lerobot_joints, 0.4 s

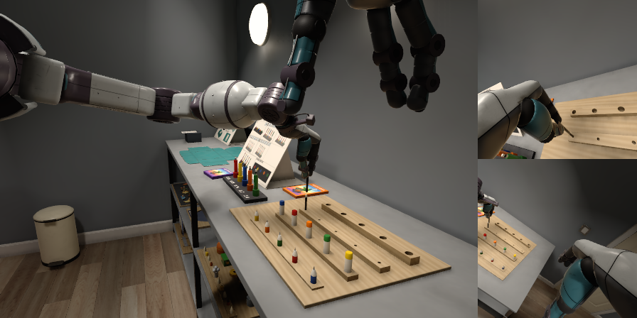R joints 42 108 -4 130 88 -61 43, 546 -408 405, 0 0 -100, 100 0 0, 119, tips 21 -14 152, 30 130 154, 6 130 155. L joints 99 31 -79 96 34 -92 87, 842 95 159, 8 4 -100, -89 -44 -9, 0, tips 21 -47 153, 24 -69 155, 9 -56 78. Torso joints 463. Base. Camera 323 -657 415, 36 90 -23, 93 -37 -2
{"right_j1.pos": 42.4, "right_j2.pos": 108.2, "right_j3.pos": -3.7, "right_j4.pos": 130.2, "right_j5.pos": 88.2, "right_j6.pos": -60.6, "right_j7.pos": 43.4, "right_grip.pos": 100, "right_thumb_x.pos": 21.3, "right_thumb_y.pos": -13.5, "right_thumb_z.pos": 151.9, "right_index_x.pos": 30.0, "right_index_y.pos": 129.6, "right_index_z.pos": 153.6, "right_middle_x.pos": 5.7, "right_middle_y.pos": 130.3, "right_middle_z.pos": 154.5, "left_j1.pos": 98.7, "left_j2.pos": 31.3, "left_j3.pos": -79.3, "left_j4.pos": 95.5, "left_j5.pos": 34.5, "left_j6.pos": -91.8, "left_j7.pos": 87.1, "left_grip.pos": 0, "left_thumb_x.pos": 21.3, "left_thumb_y.pos": -46.9, "left_thumb_z.pos": 153.2, "left_index_x.pos": 24.4, "left_index_y.pos": -68.8, "left_index_z.pos": 155.2, "left_middle_x.pos": 9.0, "left_middle_y.pos": -56.0, "left_middle_z.pos": 78.5, "t1.pos": 462.6, "forward.pos": 0.0, "left.pos": 0.0, "turn_left.pos": 0.0}

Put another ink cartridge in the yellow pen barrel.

{"right_j1.pos": 42.3, "right_j2.pos": 108.4, "right_j3.pos": -3.5, "right_j4.pos": 130.2, "right_j5.pos": 88.2, "right_j6.pos": -60.6, "right_j7.pos": 43.4, "right_grip.pos": 100, "right_thumb_x.pos": 21.2, "right_thumb_y.pos": -13.5, "right_thumb_z.pos": 151.9, "right_index_x.pos": 30.0, "right_index_y.pos": 129.5, "right_index_z.pos": 153.6, "right_middle_x.pos": 5.7, "right_middle_y.pos": 130.2, "right_middle_z.pos": 154.5, "left_j1.pos": 99.2, "left_j2.pos": 42.7, "left_j3.pos": -77.2, "left_j4.pos": 101.4, "left_j5.pos": 37.7, "left_j6.pos": -88.9, "left_j7.pos": 82.4, "left_grip.pos": 0, "left_thumb_x.pos": 22.3, "left_thumb_y.pos": -54.6, "left_thumb_z.pos": 151.0, "left_index_x.pos": 25.4, "left_index_y.pos": -61.7, "left_index_z.pos": 152.8, "left_middle_x.pos": 9.0, "left_middle_y.pos": -56.0, "left_middle_z.pos": 78.3, "t1.pos": 462.0, "forward.pos": 0.1, "left.pos": 0.3, "turn_left.pos": 0.0}
